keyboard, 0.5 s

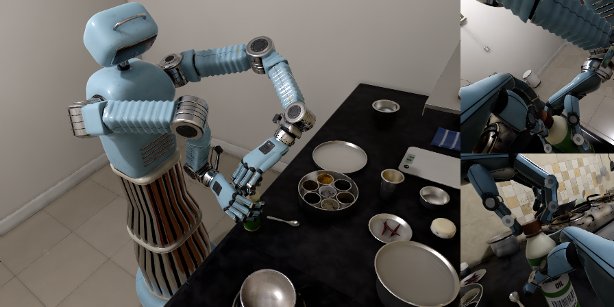R 10 790 773, 86 49 11, 19 -12 -97, 34, tips 17 60 128, 26 108 128, 7 112 128, -11 121 123, -27 121 106. L -4 701 760, -2 100 0, 87 1 50, 28, tips 16 -69 128, 24 -116 127, 6 -109 127, -11 -109 122, -28 -111 106. Camera 1730, -6 60 79, 100 10 0

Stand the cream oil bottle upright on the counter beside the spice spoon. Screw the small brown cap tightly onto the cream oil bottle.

R> x15 ring 1 1 1 L> r28 q6 z35 thumb 1 15 -1 index 0 -7 1 middle 0 -13 0 ring 0 -14 0 little 0 -15 0
